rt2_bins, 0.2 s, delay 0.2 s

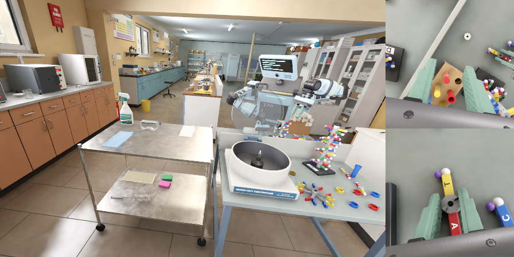R 501 15 22, 57 35 -75, 52 -85 -1, 23. L 625 186 308, 18 -18 -97, -68 -73 1, 36. Base. Camera 1895 136 618, -79 -47 -40, -54 84 6

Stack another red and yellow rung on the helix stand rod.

0 123 128 160 128 128 139 255 128 128 128 128 128 128 172 128 128 128
